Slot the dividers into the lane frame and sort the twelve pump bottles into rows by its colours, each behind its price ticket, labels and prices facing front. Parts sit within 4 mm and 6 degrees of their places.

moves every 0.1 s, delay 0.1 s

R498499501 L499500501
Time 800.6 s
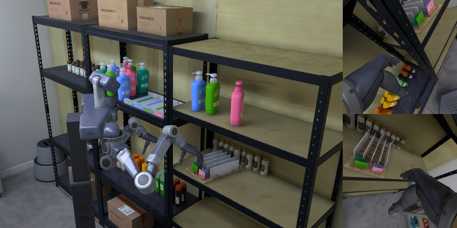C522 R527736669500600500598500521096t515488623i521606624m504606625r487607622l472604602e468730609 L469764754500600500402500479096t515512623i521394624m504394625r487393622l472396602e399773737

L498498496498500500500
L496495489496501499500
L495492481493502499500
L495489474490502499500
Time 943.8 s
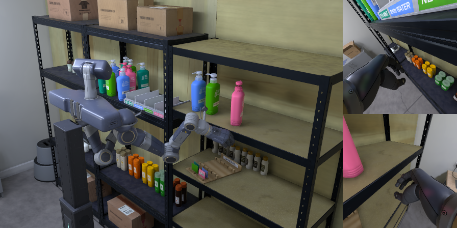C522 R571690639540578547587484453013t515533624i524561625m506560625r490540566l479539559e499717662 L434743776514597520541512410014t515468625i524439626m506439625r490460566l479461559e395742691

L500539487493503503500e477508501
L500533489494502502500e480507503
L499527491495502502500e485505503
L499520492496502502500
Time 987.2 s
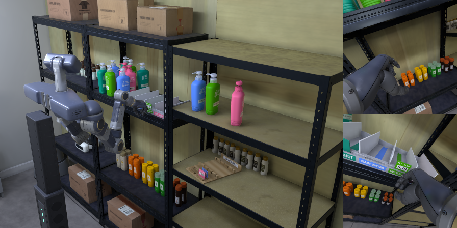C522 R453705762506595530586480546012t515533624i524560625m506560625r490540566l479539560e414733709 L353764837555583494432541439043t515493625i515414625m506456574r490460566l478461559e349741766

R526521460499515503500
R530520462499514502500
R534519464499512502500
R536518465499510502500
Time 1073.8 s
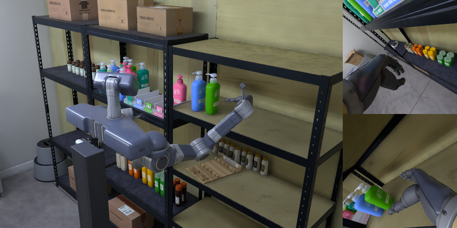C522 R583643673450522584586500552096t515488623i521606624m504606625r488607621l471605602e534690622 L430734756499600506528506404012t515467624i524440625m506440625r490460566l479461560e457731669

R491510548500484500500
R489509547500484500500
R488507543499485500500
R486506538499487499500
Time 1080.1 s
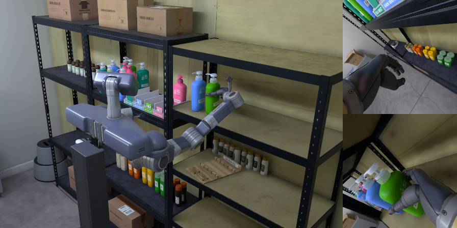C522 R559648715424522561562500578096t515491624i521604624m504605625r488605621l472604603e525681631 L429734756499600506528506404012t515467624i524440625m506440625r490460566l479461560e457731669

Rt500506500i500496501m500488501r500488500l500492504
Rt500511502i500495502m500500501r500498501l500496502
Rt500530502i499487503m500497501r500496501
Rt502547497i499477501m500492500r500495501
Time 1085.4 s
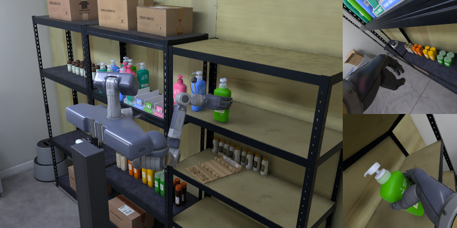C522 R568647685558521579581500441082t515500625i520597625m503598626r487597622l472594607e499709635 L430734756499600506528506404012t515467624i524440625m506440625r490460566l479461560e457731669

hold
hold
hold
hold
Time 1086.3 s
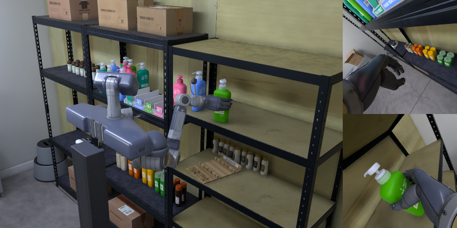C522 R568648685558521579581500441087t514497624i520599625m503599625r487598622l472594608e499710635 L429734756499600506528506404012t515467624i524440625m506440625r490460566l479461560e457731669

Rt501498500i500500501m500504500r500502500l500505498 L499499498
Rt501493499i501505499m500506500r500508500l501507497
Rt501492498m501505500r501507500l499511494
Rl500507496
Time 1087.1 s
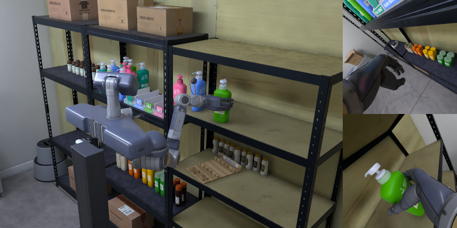C522 R568648685558521579581500441096t515487623i521607624m504606626r488606622l472605602e499710635 L429734756499600506528506404015t515468625i524437626m506439626r490460566l479461560e457731669

Lt501538499i498462498m498463501r496467553l498486542
Lt501533497i497472497m498464498r495437547l493451545
Li498483497r496439525l492436527
Ri500499500 Li499494498r501467505l495453505
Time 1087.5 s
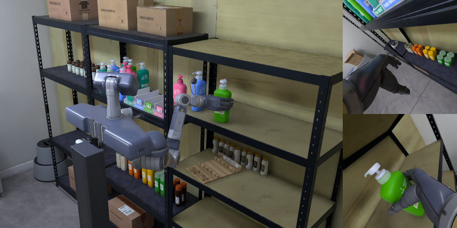C522 R568648685558521579581500441096t515487623i521607624m504606626r488606622l472605602e499710635 L429734756499600506528506404094t515508624i521398625m505400627r485419623l475435608e457731669

Lr502486498l499475493
Ri500498500 L500499498r502494499l500490495
R497499494i500499501 L504495495501500498500
R493499489i500498501 L510491491502499496500
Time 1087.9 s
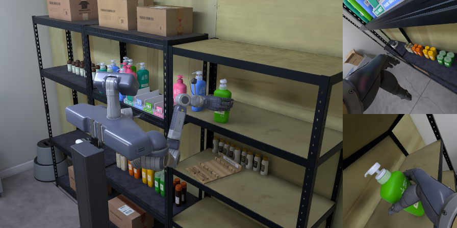C522 R568648685558522579581500441096t515488623i521605624m504606626r488606622l472605602e498710635 L430734756499600506528506404096t515512623i521398625m504394625r487395622l472397603e457731669

R489499483i500499501 L518486486502499494500
R487499479i500501500 L524482481503499492500e513493488
R491501475 L529478478504499489500
R497502471 L533475476504499488500
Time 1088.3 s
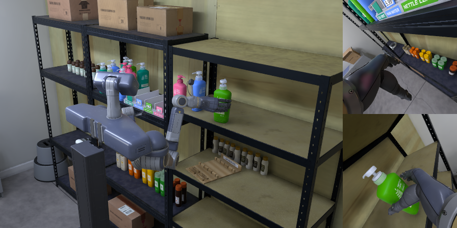C522 R563648678558521579581500441096t515488623i521605624m504606626r488606622l472605602e497713633 L439728750510599511530507405096t515512623i521398625m504394625r488394622l472397603e461729663

R504503465 L535473475504499487500
R510505458499501501500 L535473474504498487500
R514506453498502502500 L535474474504498486500
R517506451497502503500 L536474474505499486500
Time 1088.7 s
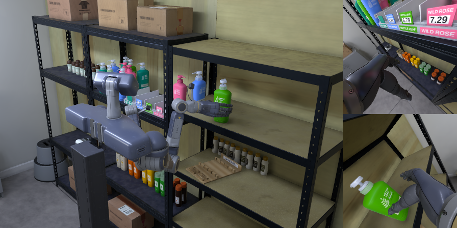C522 R565650662558523578580500440096t515488623i521606624m504606626r488606622l472605602e500716631 L455716739529594518534507406096t515512623i521398625m504394625r488394622l472397603e466726654

R520505451495503504500 L536474474505499486500
R523504452494505506500 L535474474504498485500e506492472
R525505454494506506500 L535475475504498484500e504493472
R527505455495505505500 L535475475504499484500e500497472
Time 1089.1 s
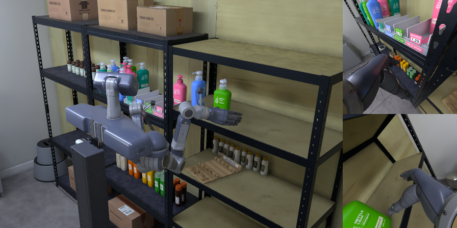C522 R575653640560533573577501436096t515488623i521606624m504606626r488606622l472605602e509712630 L472704728549583525538505408096t515512623i521398625m504394625r488394622l472397603e468723641

R527505454497503503500 L535475475505499484500e495500473
R527505454498501501500 L535475475506499483500e491504474
R526505454 L534476475507498484500
R526504454499501501500 L535475475507498486500
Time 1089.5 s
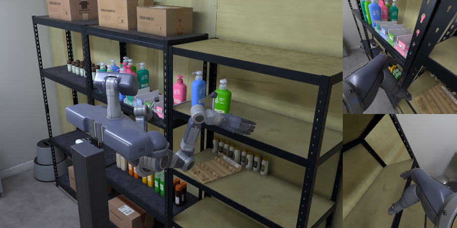C522 R588656620561538569575501434096t515488623i521606624m504606626r488606622l472605602e520708625 L489693717568566532541503409096t515512623i521398625m504394625r488394622l472397603e464724630

R525504457498502501500 L536475475506499488500
R524504460497502502500 L536475476504500490500
R520504465497503502500 L535475477504500491500
R516503471497503502500 L535475477504499491500
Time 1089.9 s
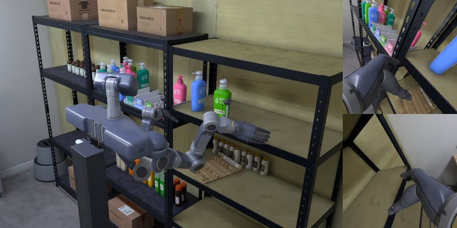C522 R599658601561542567573501432096t515488623i521606624m504606626r488606622l472605602e531704618 L506681706577551538543503410096t515512623i521398625m504394625r488394622l472397603e463723624

R512502478496503503500 L535474476503499492500
R509500483497502502500 L535474476502500493500e509484490
R504499490498502501500 L535474477502500493500e509483491
L535474477503500493500e510483495
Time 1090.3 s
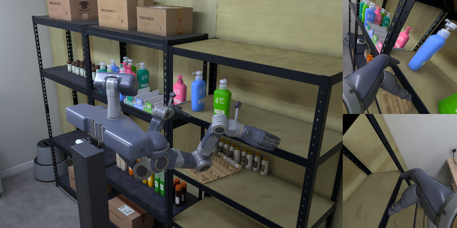C522 R605660591562547562571500429096t515488623i521606624m504606626r488606622l472605602e536702614 L523669695582540541544502410096t515512623i521398625m504394625r488394622l472397603e466717619

L535475477502500493500
R498499501 L535475477502500493500
L533475478502500494500
L531477480502500495500
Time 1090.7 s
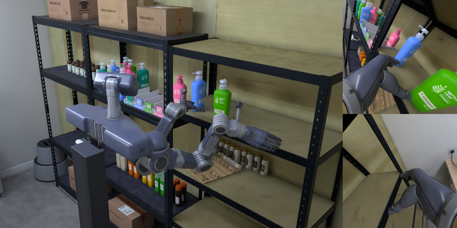C522 R605660591563548561570500429096t515488623i521606624m504606626r488606622l472605602e536702614 L540657684585530543545501411096t515512623i521398625m504394625r488394622l472397603e472708618

L527480483502500495500
L523484485502501496500
L518489492501501497500
L514494500500500498500
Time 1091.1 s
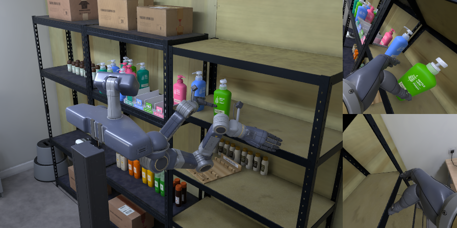C522 R605660590563548561570500429096t515488623i521606624m504606626r488606622l472605602e536702614 L552649677587524544545500411096t515512623i521398625m504394625r488394622l472397603e475701619

R497499501 L508497503
hold
hold
hold
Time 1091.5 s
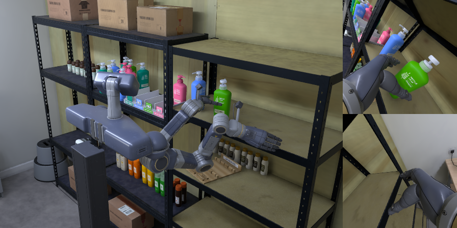C522 R605660591563548561570500429096t515488623i521606624m504606626r488606622l472605602e536702614 L556648678587523544545500411096t515512623i521398625m504394625r488394622l472397603e477699620

hold
hold
hold
R497499502 L497500502
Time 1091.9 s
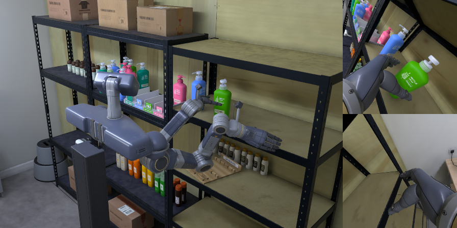C522 R605660591563548562570500429096t515488623i521606624m504606626r488606622l472605602e536702614 L556648677587523544545500411096t515512623i521398625m504394625r488394622l472397603e476699620

hold
L497499501
hold
R498499500
hold
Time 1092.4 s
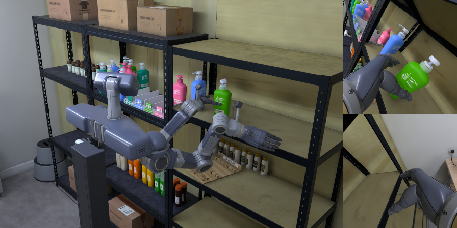C522 R605660591563548562570500429096t515488623i521606624m504606626r488606622l472605602e536702614 L556648678587523544545500411096t515512623i521398625m504394625r488394622l472397603e476699621

hold
hold
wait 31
L504499504e502496502
L511499508501500499500e504494505
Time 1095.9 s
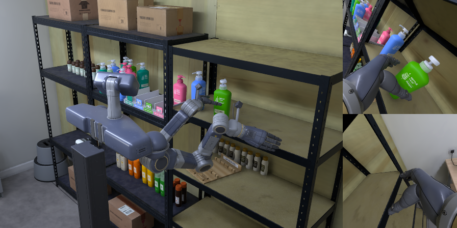C522 R605660591563548562570500429096t515488623i521606624m504606626r488606622l472605602e536702614 L557648678587523544545500411096t515512623i521398625m504394625r488394622l472397603e477699621

L514500510
L515500510500499500500
L514499509
L511499508
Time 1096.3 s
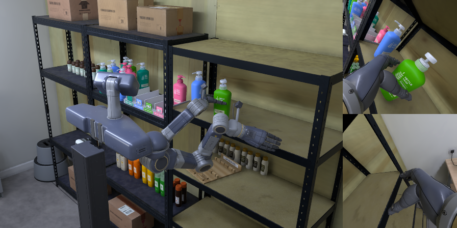C522 R605660591563548561570500429096t515488623i521606624m504606626r488606622l472605602e536702614 L564648683587522545546500411096t515512623i521398625m504394625r488394622l472397603e480695625

L507499506500499500500
L504498504
L501499502
Li500496499
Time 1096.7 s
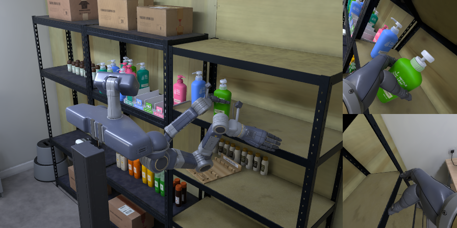C522 R605660591563548562570500429096t515488623i521606624m504606626r488606622l472605602e536702614 L567648685586522546547500412096t515512623i521397625m504394625r488394622l472397603e481692627

Li500495498
Li500496499
Lt499491501i500504501m500504500r500504500l500504502
Lt499483502i500514502m500512500r500512500l500510505
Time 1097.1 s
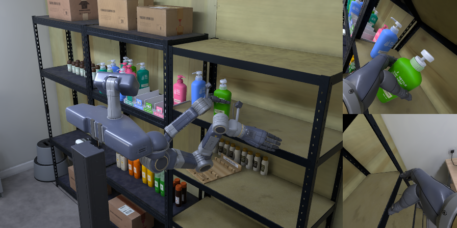C522 R605660591563548562570500429096t515488623i521606624m504606626r488606622l472605602e536702614 L568648685586522546547500412096t515511623i521394624m504395625r488394622l473398604e481692627

Lt500485501i500512501l500510505
Lt500499500i500497499m500512500r500510499l500505502
Lt500490502i500499501m500499500r500499500l500498499
L497499500t500473501i500510503m500502500r500503500
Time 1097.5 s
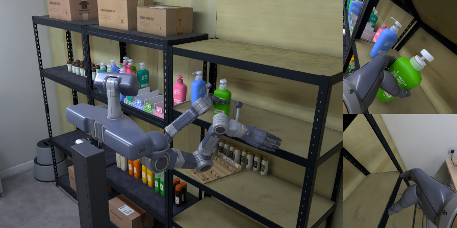C522 R605660591563548562570500429096t515488623i521606624m504606626r488606622l472605602e536702614 L568648685586522546547500412089t515505624i521398625m504405625r488404621l473407608e481692627

Lt502454497i499523503m500506500
Lt502452495i499524503m500510500r500506501
Lt502453494i500523502m500511500r500507501
Lm500511500l500501500
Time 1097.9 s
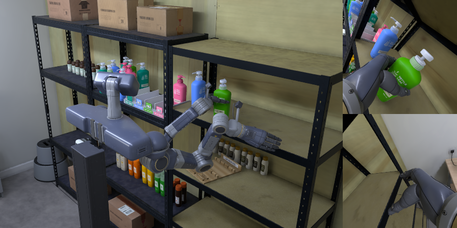C522 R605660591563548562570500429096t515488623i521606624m504606626r488606622l472605602e536702614 L568648684586522546547500412081t515500625i521404626m504405625r487404622l473405607e481692627

hold
Li500520502
hold
L497498501
L497495501
L497490501500501499500
L495485501500502499500
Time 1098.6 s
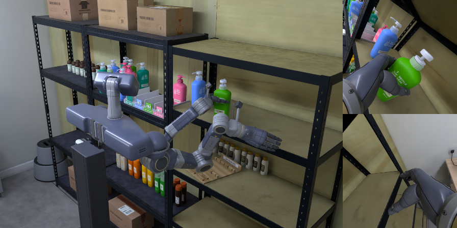C522 R605660591562548561570500429096t515488623i521606624m504606626r488606622l472605602e536702614 L568648685586523545547500412081t514500625i520404626m504404625r487404622l472405607e481691627

L490483501
L482485502501502499500
L475489505
L470494509500501500500e495510494
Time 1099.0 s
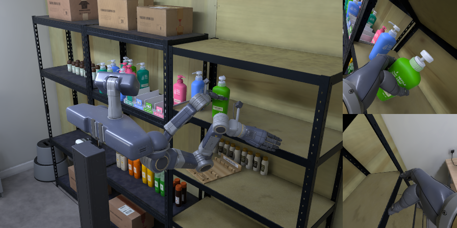C522 R605660591562548562570500429096t515488623i521606624m504606626r488606622l472605602e536702614 L563642686588522543544500410081t512500625i520404626m504404625r487403622l472405607e481692626

L467496511500501500500e495510493
L463497512500502500500t506455494
L460497514
L456497515500502500500
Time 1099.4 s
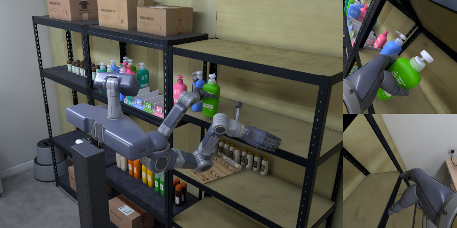C522 R605660591562548562570500429096t515488623i521606624m504606626r488606622l472605602e536702614 L549642692589522541542500409081t513500625i520404626m504404625r487403622l472405607e478698623

L453497515
L450498516500502499500
L448499517500502499500t507455494e498504498
L448499518500502500500e500499499
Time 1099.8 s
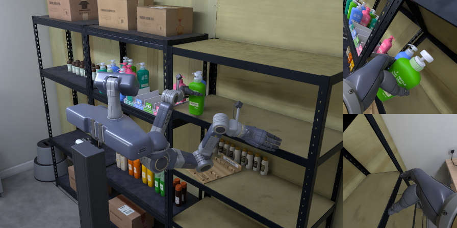C522 R605660591562548562570500429096t515488623i521606624m504606626r488606622l472605602e536702614 L529642699590522538539500408081t513500625i520404626m504404625r487403622l472405607e476701622

L449499519500502500500e503495503
L449500520500502500500
L450501521500503500500
L451500523500504500500
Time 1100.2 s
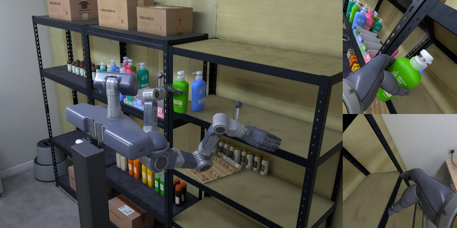C522 R605660591563548562570500429096t515488623i521606624m504606626r488606622l472605602e536702614 L507642708591522534535500406081t514500625i520403626m504404625r487403622l472405607e479697625

L451501525500503500500
L453502527500503500500
L455503530500504500500
L459503534500505500500i500519502r501508501
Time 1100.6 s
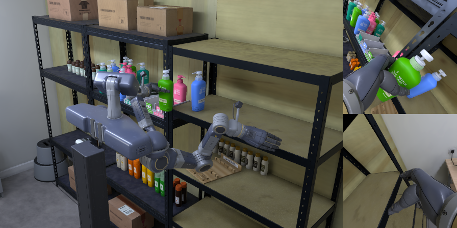C522 R605660591563548562570500429096t515488623i521606624m504606626r488606622l472605602e536702614 L487644720593522529530499405081t514500625i520403626m504404625r487404622l472405607e485683639

L465504538500506500500
L473505542501507500500e497466554
L481505546501506500500
L489503548500503500500
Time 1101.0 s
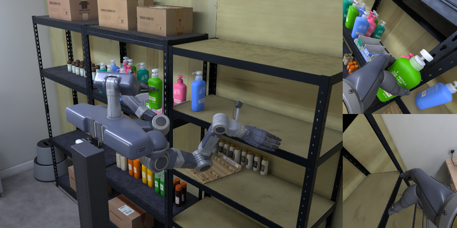C522 R605660592562548562570500429096t515488623i521606624m504606626r488606622l472605602e536702614 L474647738596522520520500402081t515500625i520403626m504404625r487404622l472405607e485669663

L496501549500500500500
L505497547500494500500
L513493545500489500500
L519491540500487500500e501510499
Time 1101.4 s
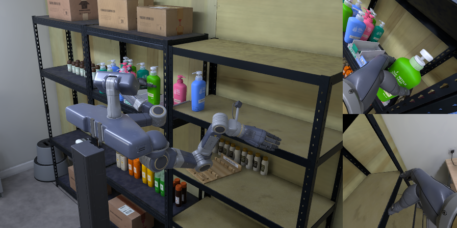C522 R605659592563548561570500429096t515488623i521606624m504606626r488606622l472605602e536702614 L474648761595523523523500403081t515500625i520403626m504404625r487404622l472405607e482669674

L520490535501487500500e502507496
L519492529501488499500
L515494524500490499500
L512496519500493500500
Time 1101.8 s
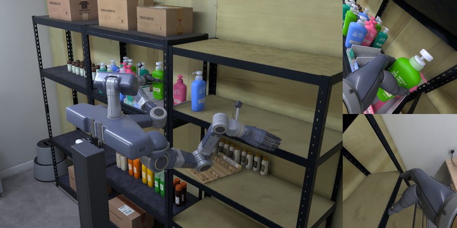C522 R605660592563548561570500429096t515488623i521606624m504606626r488606622l472605602e536702614 L482645777589522539540500408081t515500625i520403626m504404625r487404622l472405607e482671674

L508496514501495500500
L504497506
hold
Lt504456494
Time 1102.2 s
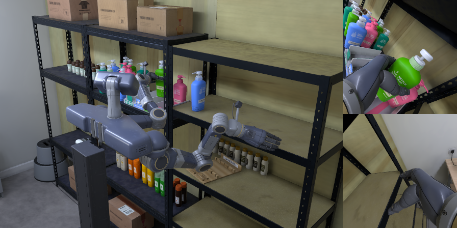C522 R605660592563548561570500429096t515488623i521606624m504606626r488606622l472605602e536702614 L486645784587522544545500411081t515500625i520403626m504404625r487404622l472405607e481672675

hold
hold
hold
hold
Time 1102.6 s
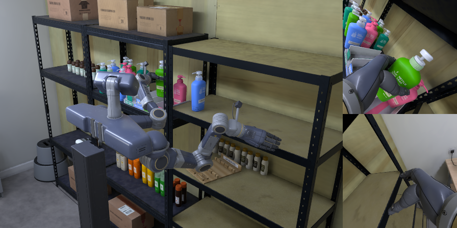C522 R605660592563548561570500429096t515488623i521606624m504606626r488606622l472605602e536702614 L486645783587522544545500411081t514500625i520403626m504404625r487404622l472405607e481672675

L499497497
hold
hold
hold
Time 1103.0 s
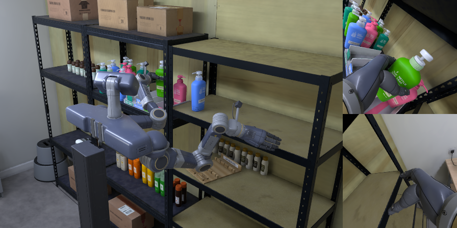C522 R605660592563548561570500429096t515488623i521606624m504606626r488606622l472605602e536702614 L486645783587522544545500411081t514500625i520403626m504404625r487404622l472405607e482672674

Le498508506
Le494524514
Le489534521
Le486535522
